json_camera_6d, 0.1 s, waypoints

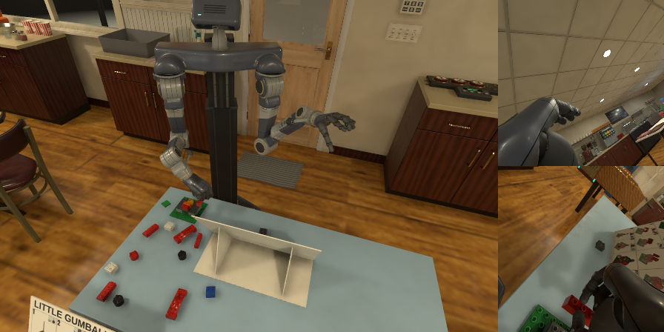R -205 145 1231, -3 79 61, 96 20 -21, 4, tips 18 33 107, 18 59 108, 6 45 62, -10 43 56, -22 42 51. L 305 -93 959, 32 83 -45, -15 51 84, 96, tips 15 12 123, 21 -106 124, 4 -106 125, -13 -107 122, -28 -104 102. Base. Camera 955, 3 -79 -61
{"right": {"position": [-0.205, 0.145, 1.231], "rotation": [0.293, -0.576, 0.763, 0.955, 0.203, -0.214], "gripper": 0.004, "thumb": [0.018, 0.033, 0.107], "index": [0.018, 0.059, 0.108], "middle": [0.006, 0.045, 0.062], "ring": [-0.010, 0.043, 0.056], "little": [-0.022, 0.042, 0.051]}, "left": {"position": [0.305, -0.093, 0.959], "rotation": [-0.935, 0.201, -0.294, -0.155, 0.514, 0.844], "gripper": 0.096, "thumb": [0.015, 0.012, 0.123], "index": [0.021, -0.106, 0.124], "middle": [0.004, -0.106, 0.125], "ring": [-0.013, -0.107, 0.122], "little": [-0.028, -0.104, 0.102]}, "base": [0.000, 0.000, 0.000]}

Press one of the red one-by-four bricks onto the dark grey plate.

{"right": {"position": [-0.272, 0.136, 1.243], "rotation": [0.282, -0.580, 0.765, 0.959, 0.199, -0.202], "gripper": 0.000, "thumb": [0.020, 0.048, 0.098], "index": [0.022, 0.043, 0.099], "middle": [0.007, 0.044, 0.063], "ring": [-0.010, 0.043, 0.055], "little": [-0.021, 0.042, 0.051]}, "left": {"position": [0.306, -0.093, 0.959], "rotation": [-0.936, 0.200, -0.290, -0.154, 0.508, 0.847], "gripper": 0.096, "thumb": [0.015, 0.012, 0.123], "index": [0.021, -0.106, 0.124], "middle": [0.004, -0.106, 0.125], "ring": [-0.013, -0.107, 0.122], "little": [-0.028, -0.104, 0.102]}, "base": [0.000, 0.000, 0.001]}
